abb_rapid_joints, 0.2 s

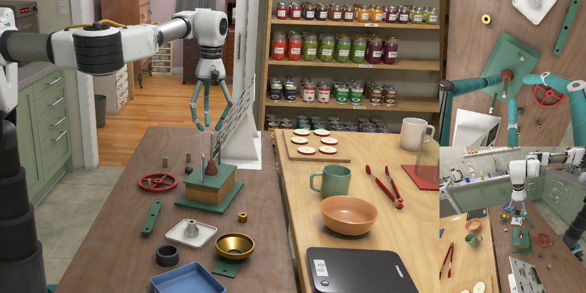R joints 92 26 -87 86 91 -95 -96, 645 -93 251, -1 -1 -100, -91 41 1, 38, tips 0 -25 199, 22 13 199, -22 13 199. Torso joints 475. Base. Camera 564 -1395 700, 8 93 -37, 100 -8 3
MoveAbsJ [91.8,26.4,-86.6,86.2,91.2,-94.8,-95.9], vmax, fine, tool0;
g_MoveTo 37.6;
Set_thumb [0.0,-25.2,199.5];
Set_index [21.7,12.6,199.3];
Set_middle [-21.9,12.6,199.1];
Set_torso [475.3];
Set_base [0.0,0.0,0.0];

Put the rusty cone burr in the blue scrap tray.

MoveAbsJ [91.1,21.8,-86.6,81.9,90.0,-94.0,-95.6], vmax, fine, tool0;
g_MoveTo 37.7;
Set_thumb [0.0,-25.3,198.9];
Set_index [22.0,12.8,199.4];
Set_middle [-22.2,12.7,199.2];
Set_base [0.1,0.0,0.0];
